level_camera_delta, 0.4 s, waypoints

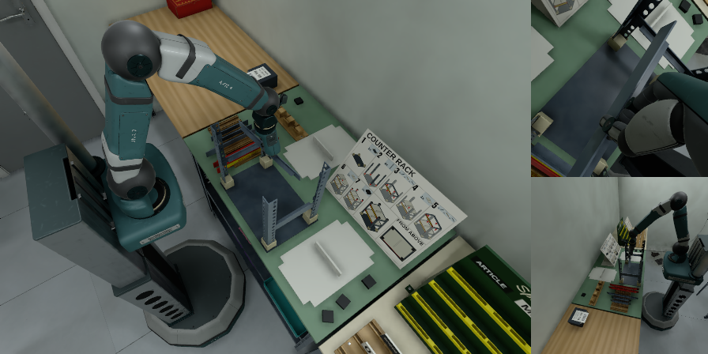R -8 801 640, -33 80 50, 43 60 -67, 0, tips 33 55 116, 20 49 122, 5 40 64. Base. Camera 1908, 0 84 54, 100 0 0

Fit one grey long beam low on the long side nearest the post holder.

R545571478500519499500t484504498i501497499m500500500 B500500500
